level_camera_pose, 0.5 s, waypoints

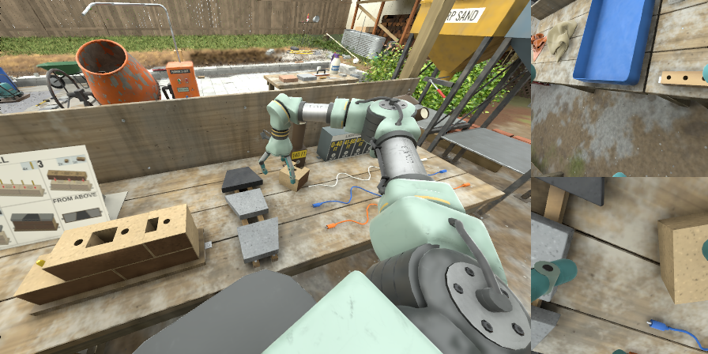R 50 439 549, 0 100 0, 98 0 18, 125, tips 0 -48 146, 71 41 147, -71 41 147. L -666 208 -95, -76 57 31, 54 29 79, 142, tips 0 82 146, 71 -41 147, -71 -41 147. Base. Head -33 41. Camera 1375, 0 66 76, 100 0 0
R512610387500600500598500518125t500500500i500500500m500500500 L333552226424557531554529579142t500500500i500500500m500500500 B500500500 E500500

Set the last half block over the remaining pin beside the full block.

R529615402500600500567500575125i500499500 Lt500501500i499501500
